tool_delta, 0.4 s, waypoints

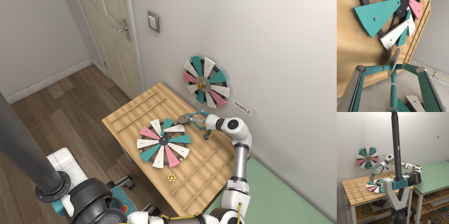R 123 806 507, -58 59 56, -27 -79 55, 0, tips 0 -7 198, 4 3 199, -2 4 199. Camera 867, 0 83 56, 100 -1 0

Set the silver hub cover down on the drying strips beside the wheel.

R528507450499491479534t500522491i471483484m527482484
